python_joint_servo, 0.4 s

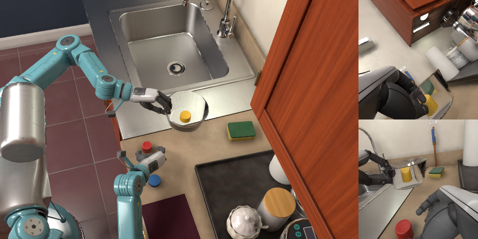R joints 82 41 -45 127 58 -71 93, 549 -41 41, 2 77 -64, 100 -2 0, 33, tips 15 13 124, 15 80 126, 6 44 74. L joints 108 44 -75 122 26 -56 72, 638 64 100, 62 -34 -71, -66 26 -70, 0, tips 15 -39 124, 21 -57 125, 5 -53 125. Torso joints 113. Camera 352 -705 1266, 23 51 -83, 95 -31 7
right.servo_j([1.425, 0.708, -0.783, 2.215, 1.014, -1.234, 1.615])
right.gripper.move(0.033)
right.move_thumb(0.015, 0.013, 0.124)
right.move_index(0.015, 0.080, 0.126)
right.move_middle(0.006, 0.044, 0.074)
left.servo_j([1.889, 0.772, -1.308, 2.129, 0.457, -0.985, 1.262])
left.gripper.move(0.000)
left.move_thumb(0.015, -0.039, 0.124)
left.move_index(0.021, -0.057, 0.125)
left.move_middle(0.005, -0.053, 0.125)
torso.move(0.113)

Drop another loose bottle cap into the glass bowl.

right.servo_j([1.405, 0.643, -0.860, 2.212, 0.895, -1.221, 1.669])
right.gripper.move(0.023)
right.move_thumb(0.015, 0.020, 0.124)
right.move_index(0.015, 0.071, 0.126)
left.servo_j([1.885, 0.774, -1.305, 2.134, 0.446, -0.984, 1.267])
left.move_thumb(0.016, -0.056, 0.118)
left.move_index(0.021, -0.050, 0.122)
left.move_middle(0.005, -0.045, 0.120)
